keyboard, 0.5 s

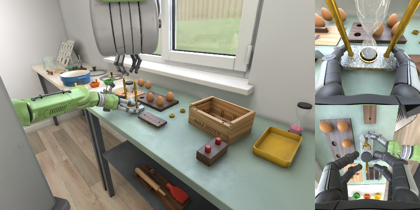R -140 192 783, 1 100 -1, -74 0 -67, 32, tips 18 -26 145, 18 22 144, -18 22 144, -18 -22 144. L -160 360 792, 66 42 62, 69 0 -73, 103, tips 18 64 149, 18 -55 151, -18 -73 146, -18 79 143. Base. Camera 390, -2 43 90, 100 4 0

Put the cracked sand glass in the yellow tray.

R> a8 f19 w11 z15 index 0 1 0 middle 0 1 0 ring 0 -1 0 L> x16 thumb 0 -5 1 index 0 7 0 middle 0 6 1 ring 0 -6 1
